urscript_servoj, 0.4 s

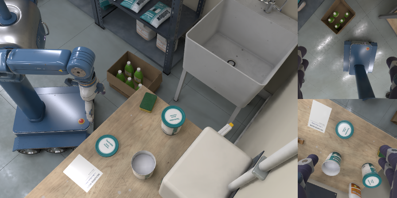R joints 171 30 69 -33 -96 -87, 477 -472 356, 3 -6 -100, 24 97 -5, 104, tips 0 -59 149, 12 62 150, -12 62 150. L joints 161 0 73 0 -88 90, 548 225 321, 0 0 -100, 0 -100 0, 126, tips 0 75 145, 12 -74 147, -12 -74 147. Torso joints 666. Camera 613 -935 1223, 6 48 -88, 100 -7 3
servoj([2.9922, 0.5242, 1.2035, -0.5777, -1.6821, -1.5141]) # right
rq_move(45) # right
set_thumb([0.000, -0.059, 0.149]) # right
set_index([0.012, 0.062, 0.150]) # right
set_middle([-0.012, 0.062, 0.150]) # right
servoj([2.8122, 0.0009, 1.2675, -0.0007, -1.5285, 1.5704]) # left
rq_move(0) # left
set_thumb([0.000, 0.075, 0.145]) # left
set_index([0.012, -0.074, 0.147]) # left
set_middle([-0.012, -0.074, 0.147]) # left
set_torso([0.666])

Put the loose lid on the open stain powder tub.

servoj([2.9460, 0.5656, 1.3718, -0.6951, -1.3915, -1.1348]) # right
rq_move(7) # right
set_thumb([0.000, -0.070, 0.145]) # right
set_index([0.012, 0.070, 0.147]) # right
set_middle([-0.012, 0.070, 0.147]) # right
servoj([2.8133, 0.0000, 1.2681, -0.0003, -1.5290, 1.5707]) # left
